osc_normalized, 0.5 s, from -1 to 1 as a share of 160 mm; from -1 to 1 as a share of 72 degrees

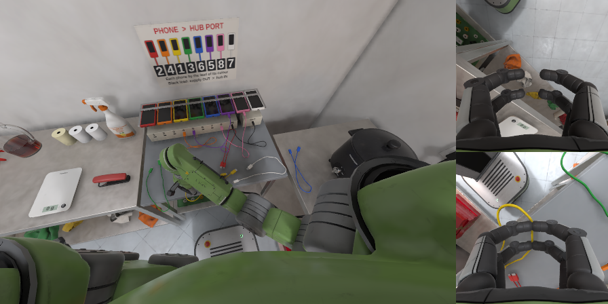R 355 112 59, -7 4 -100, 61 79 -1, 0, tips 19 -5 130, 18 6 130, -18 6 131, -18 -6 131. L 176 555 103, 0 0 -100, -71 71 0, 21, tips 18 18 131, 18 -18 130, -18 -19 130, -18 19 131. Base. Camera 99 -12 735, 52 -11 -85, -20 -98 0

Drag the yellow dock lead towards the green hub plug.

[0.339, 0.359, -0.220, -0.034, -0.035, -0.073, 1.00, 0.000, 0.000, 0.000, 0.000, 0.000, 0.000, 0.000, 0.000, 0.000, 0.000, 0.000, 0.000, 0.000, 0.000, 0.000, 0.000, 0.000, 0.000, 0.68, 0.000, 0.000, 0.000, 0.000, 0.000, 0.000, 0.000, 0.000, 0.000, 0.000, 0.000, 0.000, 0.000, 0.000, 0.000]
